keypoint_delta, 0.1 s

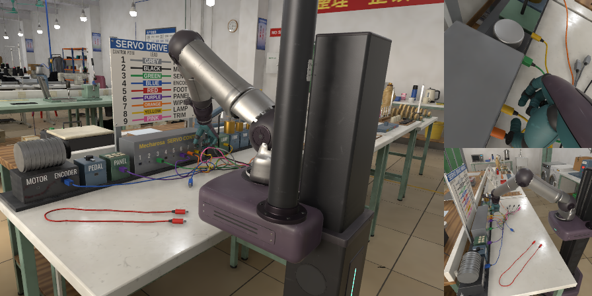R -82 336 1281, -36 93 -4, 66 28 70, 11, tips 17 29 106, 17 66 108, 7 43 74, -10 41 65, -21 39 59. Base. Camera 403, 1 25 97, 100 -4 0

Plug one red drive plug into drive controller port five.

R507484461515509542521497551t500500500i500501500m500501499r500499500l500500501 B500500500
